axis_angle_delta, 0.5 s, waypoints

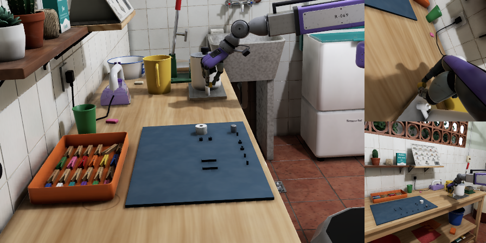R 563 -427 84, -5 -28 -96, 99 -16 -1, 0, tips 15 36 122, 16 62 122, 7 32 71, -8 28 65, -16 31 57. Base. Camera 1528 1010 513, -47 -82 -32, -86 51 -6

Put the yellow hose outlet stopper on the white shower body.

position: -3.0 -6.5 -0.1; rotation: -0.07 0.05 -1.00 6.1; gripper: 0.0; thumb: 0.2 1.3 -0.5; index: 0.1 -1.2 -0.3; middle: 0.0 0.0 0.0; ring: 0.0 0.0 -0.1; little: 0.1 0.0 0.1
base: 0.0 0.0 0.0
